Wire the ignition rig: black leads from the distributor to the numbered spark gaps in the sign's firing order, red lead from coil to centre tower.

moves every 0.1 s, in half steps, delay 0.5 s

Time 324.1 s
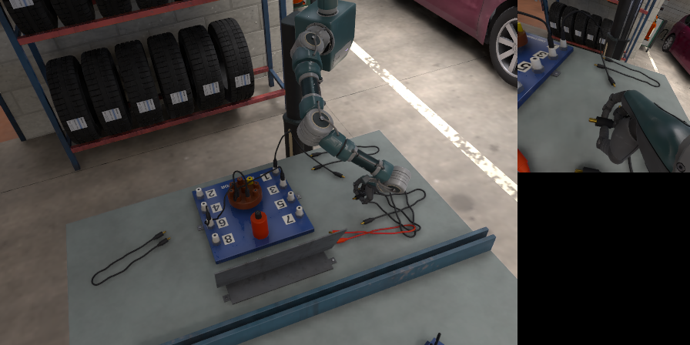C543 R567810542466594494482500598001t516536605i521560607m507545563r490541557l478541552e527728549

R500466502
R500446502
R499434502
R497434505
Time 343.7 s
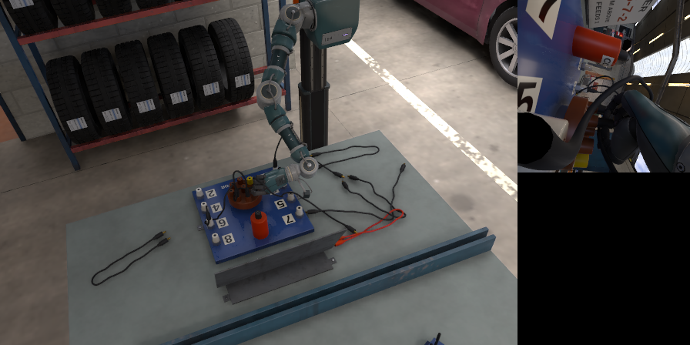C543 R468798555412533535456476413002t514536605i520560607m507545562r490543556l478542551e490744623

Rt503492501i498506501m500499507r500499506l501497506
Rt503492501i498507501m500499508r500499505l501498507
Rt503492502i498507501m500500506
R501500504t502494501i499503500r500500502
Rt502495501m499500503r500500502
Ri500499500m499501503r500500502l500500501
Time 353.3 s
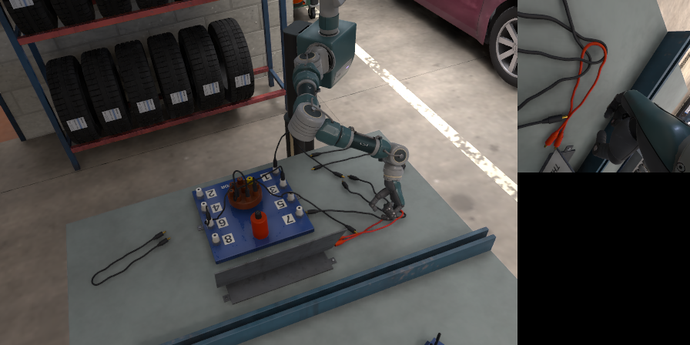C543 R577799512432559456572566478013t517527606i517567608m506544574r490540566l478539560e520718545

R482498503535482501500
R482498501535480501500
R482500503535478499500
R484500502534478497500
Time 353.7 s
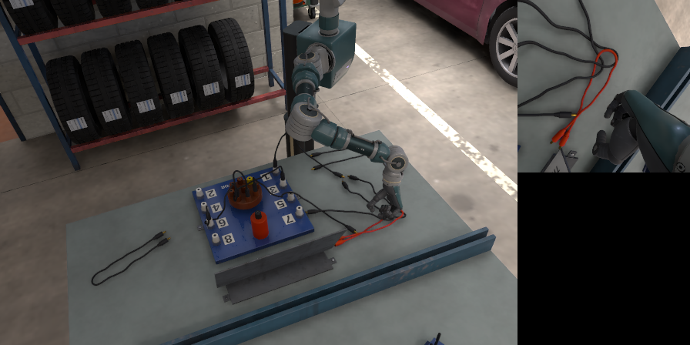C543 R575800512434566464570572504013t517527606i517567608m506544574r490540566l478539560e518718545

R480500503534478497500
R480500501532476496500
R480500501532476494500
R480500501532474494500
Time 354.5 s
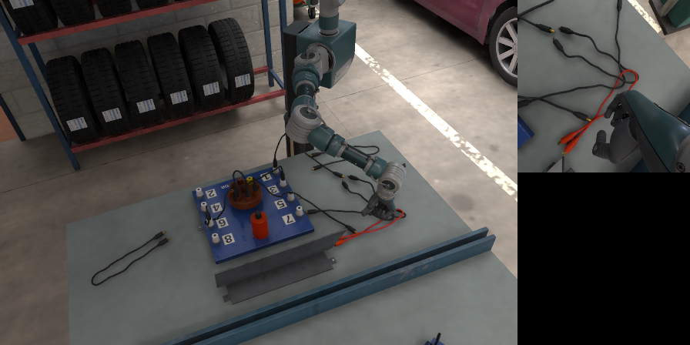C543 R568800512443580482561556556013t517527606i517567608m506544574r490540566l478539560e518721545

R476502502525468494500t499491501i499508500
R476502502525468494500t498488503i498513503e525512500
R472504503523468494500t497485511i498517512e523506500
R472504503521466495500t499485515i499514515e521508501
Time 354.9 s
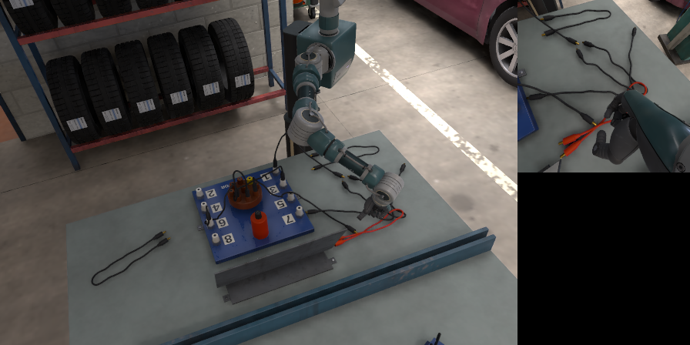C543 R564801512450586489551540576013t517527606i517567608m506544574r490540566l478539560e520723545

R468504504519464495500
R465504507518464497500
R458508506515462500500
R452514508513464503500
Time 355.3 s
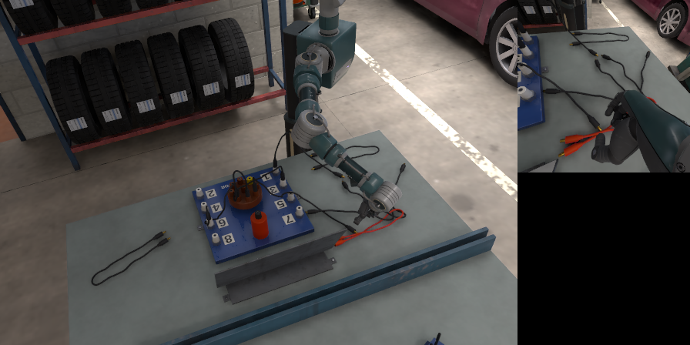C543 R560802513456590494534522591024t516520608i516574609m506544574r490540566l478539560e523726545

R451530508510470506500
R453546510508480508500
R469550508504490507500
R487542505501496504500t499500500
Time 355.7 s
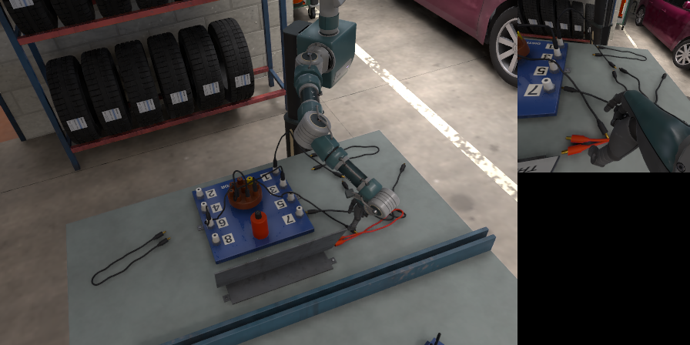C543 R554804513461592497511508599046t515505622i515589623m506544574r490540566l478539560e525727545

R497522505
hold
Rt499500500
R499498502
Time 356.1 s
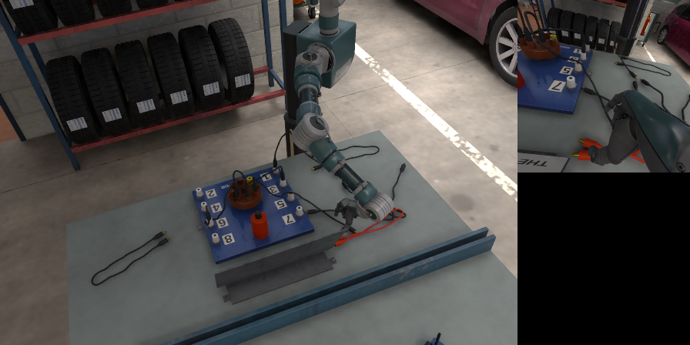C543 R545809514459591495490500599046t515505623i515588624m506544574r490540566l478539560e523730545

hold
Rt501500500
R491500504502500500500
R474502504506498500500
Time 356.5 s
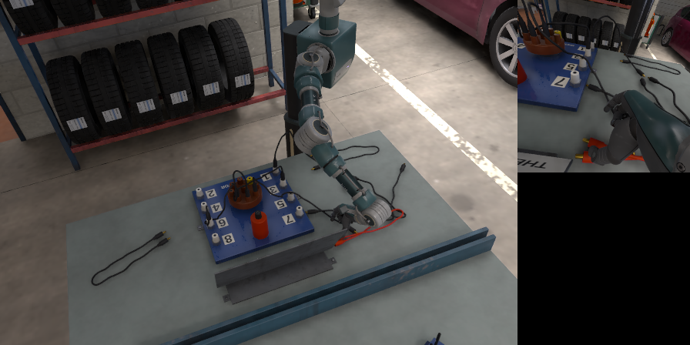C543 R543815514457590495488500599046t515505623i515588624m506544574r490540566l478539560e525733545

R466506505511498501500t499500500
R472510503511498501500
R486516503508498500500
R495520503t501500500
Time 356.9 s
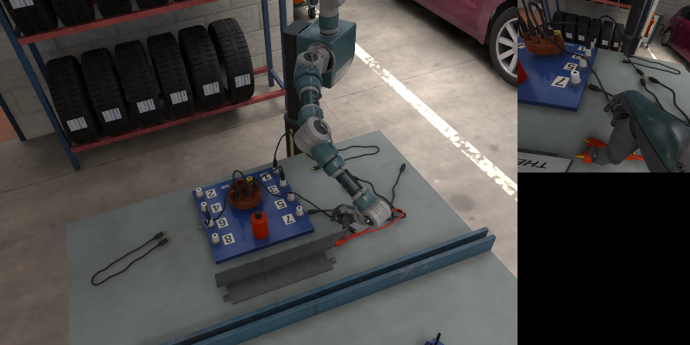C543 R543815514457590495488500599046t514505623i515588624m506544574r490540566l478539560e525733545

R499518504
R499514504
R502506493
R506502476t501499500
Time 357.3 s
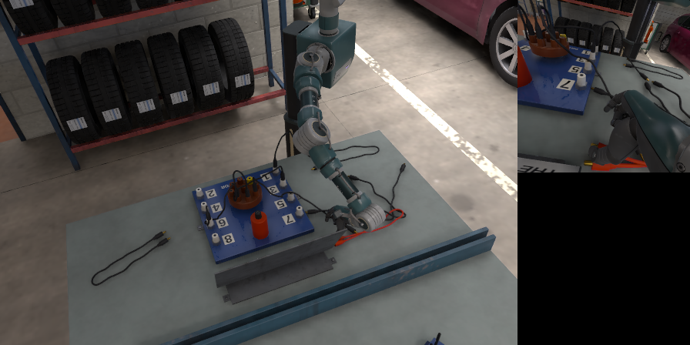C543 R538817514457590500487494599046t514505623i515588624m506544574r490540566l478539560e525735546

R507500471
R504498484
hold
Rt500497499
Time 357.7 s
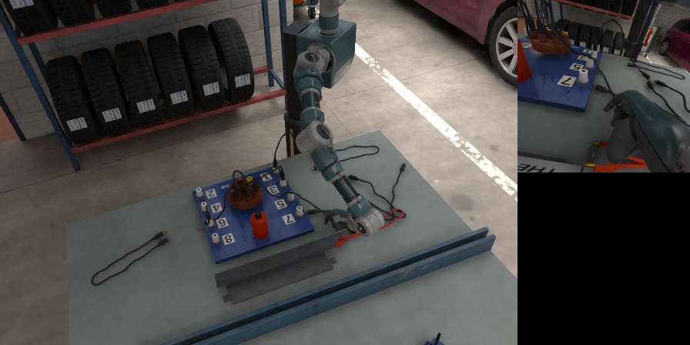C543 R537821514457590501487492599046t515505623i515588624m506544574r490540566l478539560e527738546

R497498505t499497499
R499498504t499497499
Rt498497500
R499496504t498498500e503502497
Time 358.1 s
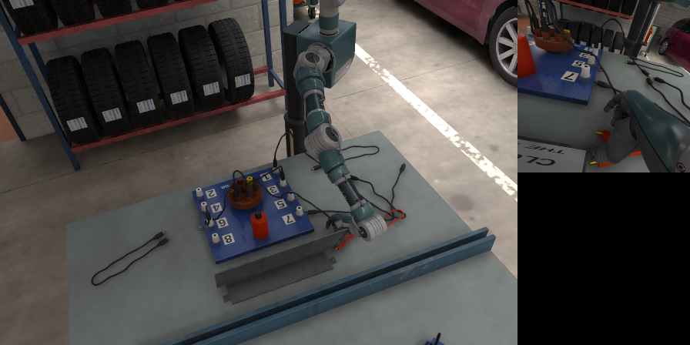C543 R538821510457590502487492599044t516507623i515588624m506544574r490540566l478539560e534742547

Re497504495
R499496504t498499499e488508495
Rt498500499e486514495
Rt499501499e486516495
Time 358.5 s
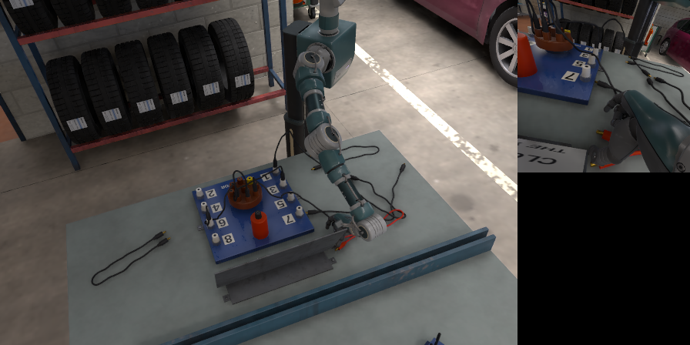C543 R538821509457590501486492599046t515505622i515588624m506544574r490540566l478539560e534742547

Rt499503500e486516495
Rt499503500e486520495
Rt499505500e487522497
R499498504t499503500e491522496
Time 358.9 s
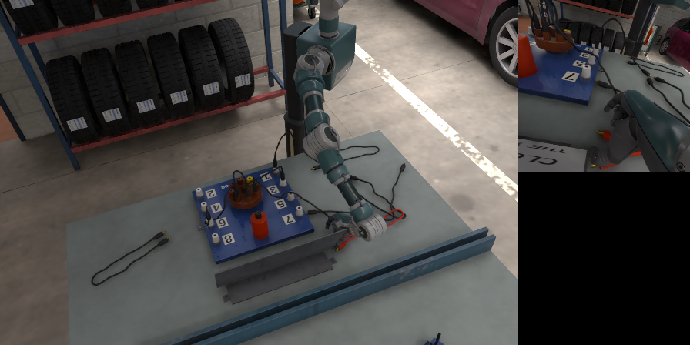C543 R538821509457590501486492599047t514504622i515588624m506544574r490540566l478539560e532742546

Rt499503500e493522496
R499500504t499501500e495520497
Rt499500500e498516499
Rt499499500
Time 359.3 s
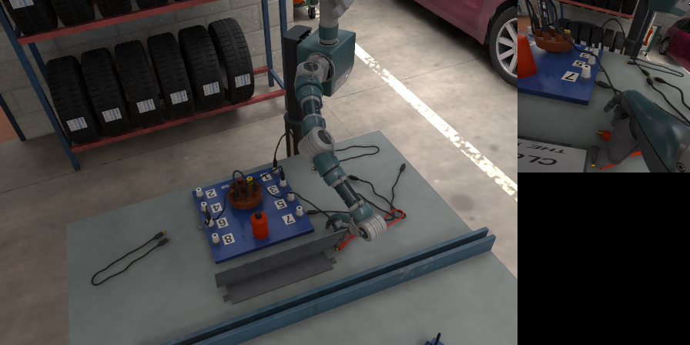C543 R538821509457590501486492599045t513506621i515588624m506544574r490540566l478539560e528744545

Rt499498500
hold
Rt500498500
hold
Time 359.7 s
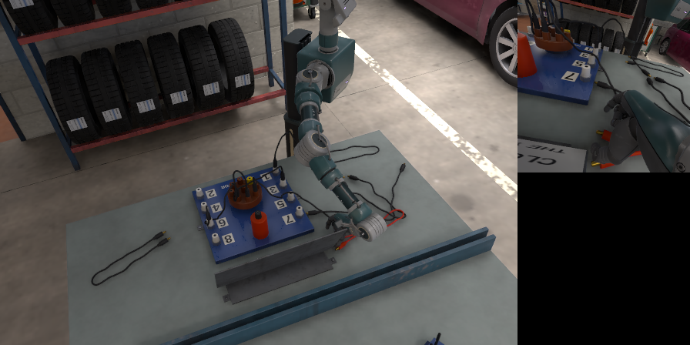C543 R538821510457590501486492599041t513510621i515588624m506544574r490540566l478539560e524747545

hold
R505498478
R511498456
R512492460t501498501
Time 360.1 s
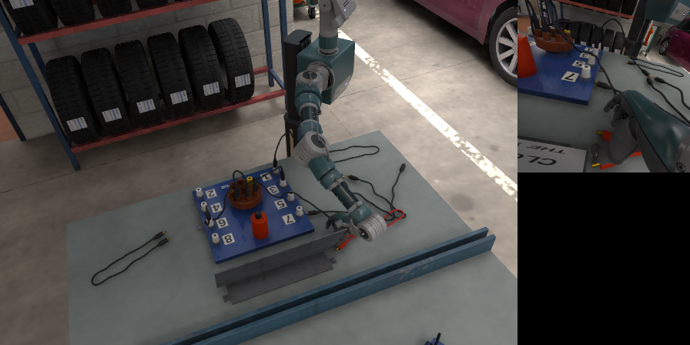C543 R538821510457590501486492599042t513509621i515588624m506544574r490540566l478539560e524748545

R507486486t502498499i500499497
R505484511494498501500t502502494i500493489e491480496
R511488526489498499500t502510485i501489485e464466495
R515494533487500499500t502512486i501490487e464470495
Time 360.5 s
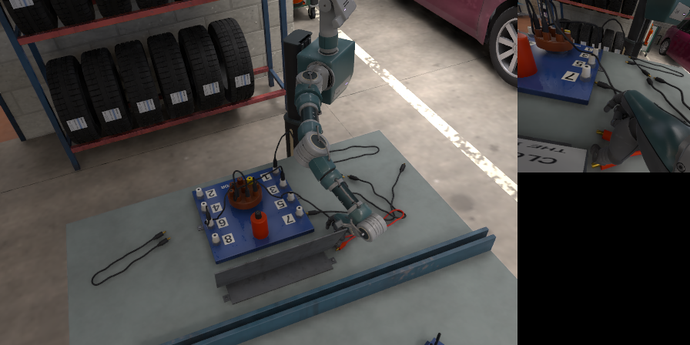C543 R538821508457590501486492599043t513508621i515588624m506544574r490540566l478539560e526748545

R516496529489500497500t501511491i501490494
R511498520t501509497i501491499
Rt501505499i501495500
Ri500495500
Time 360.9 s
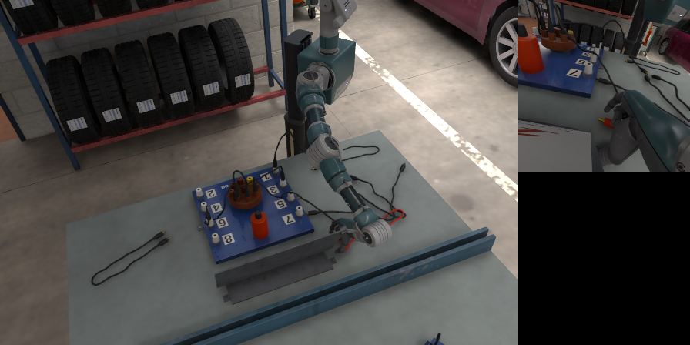C543 R541820503457590500486493599042t515507620i515585620m506544574r490540566l478539560e533750545

hold
R499498504i500498500
Rt500503500
hold
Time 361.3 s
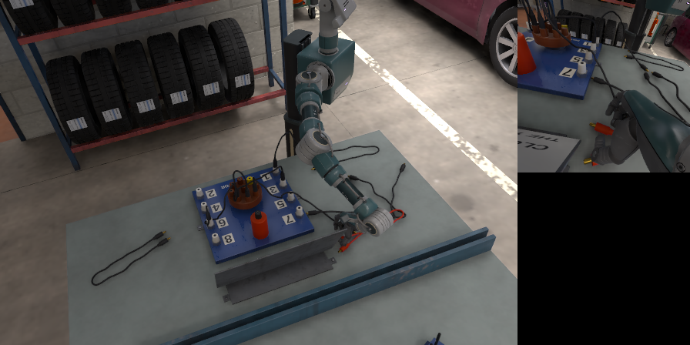C543 R543819507458591494485500599022t516521607i517572608m506544574r490540566l478539560e526744545

Rt500501500i501497499
Ri500500499
Rt500501500
R497498505
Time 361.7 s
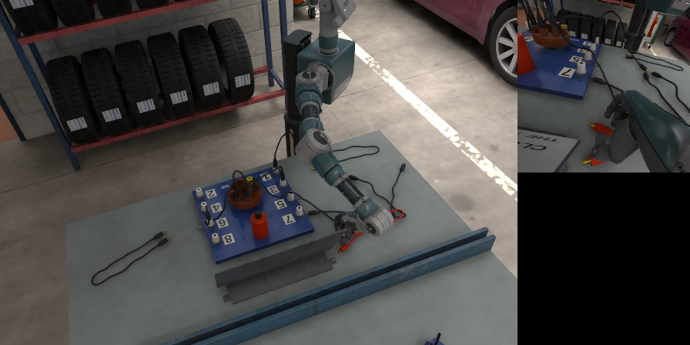C543 R544819507458591494486500599017t517523606i517567608m506544574r490540566l478539560e526744545

hold
R499498504i500500501
hold
hold
R499500502500504498500
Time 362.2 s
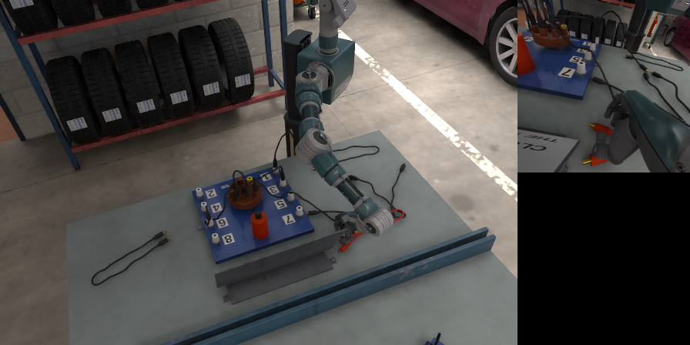C543 R544819508458591494486500599014t517526606i517567607m506544574r490540566l478539560e526744545

R498500500499508496500
R498504499500514494500
R498506499500518494500
R498510499500520494500
R498510500500520492500
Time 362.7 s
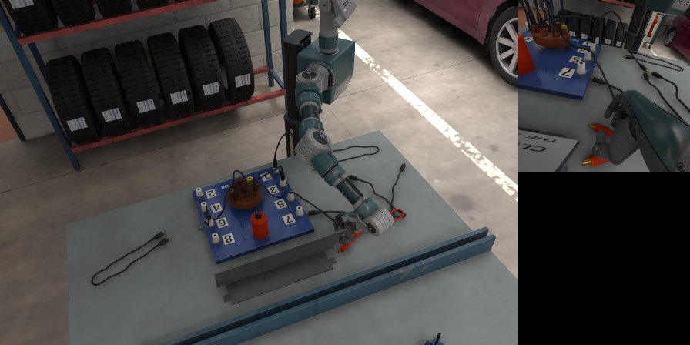C543 R543819508458591494486500599014t517527606i517567608m506544574r490540566l478539560e525744545

R499510502500516492500
R497508503499510496500
R499516504500504498500
R501522504
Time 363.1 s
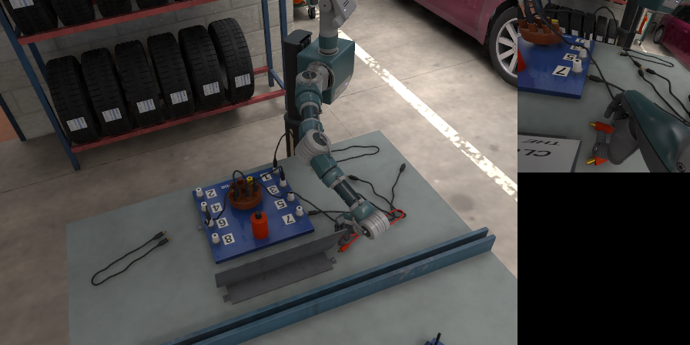C543 R543820507462592498496500600014t517527606i517567608m506544574r490540566l478539560e525746545

R501524504
R499520502
R499520504t496499501
R498516507t495501501i500497500
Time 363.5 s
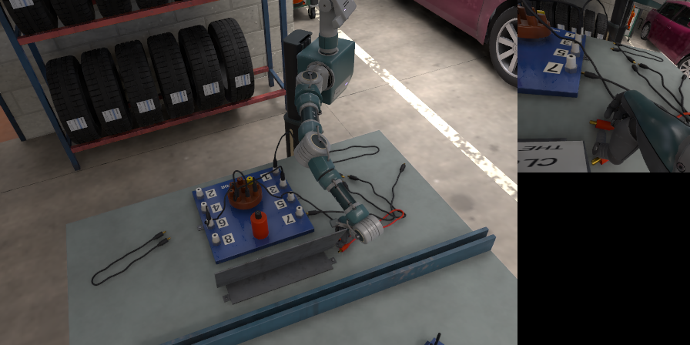C543 R543822507465594502506500600014t517527606i517567608m506544574r490540566l478539560e524748545

R500514506t495503501i500495500
Ri501494500
Ri501494499
Rt500502500i501495500
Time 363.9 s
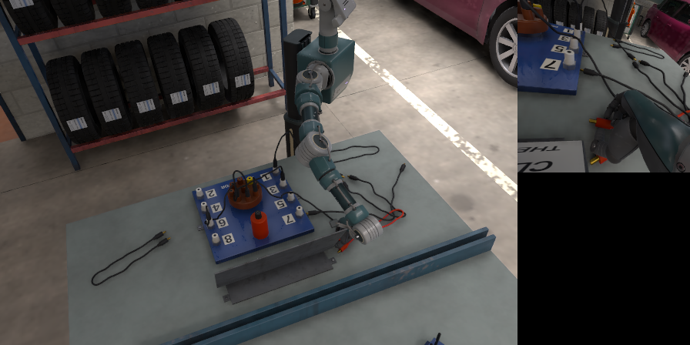C543 R543825507466594501506502600011t522529605i517567608m506544574r490540566l478539560e526749545

Ri499500500
Rt500500499i500497499
Rt501507496i502491495m500500499r500500498l501501498
Rt501513492i503485491m500500497r500500497
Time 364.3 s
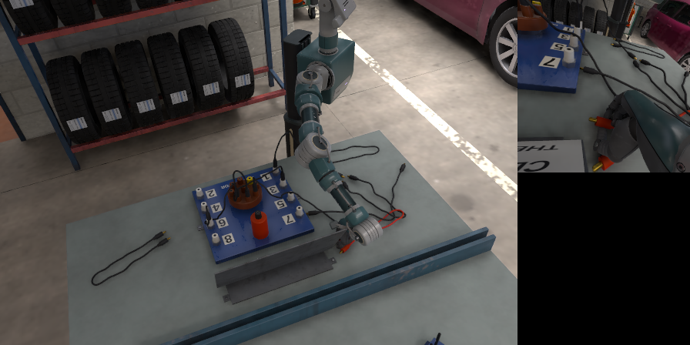C543 R544826507466594501506501600006t518532606i518563608m506543572r490540566l478539560e525750545

Rt502515492i503484491l501501497
Rt502516492i503484491m500500497r500500497
R497494505i503485493m500500497r500500497l501500498
R495486505l500500498
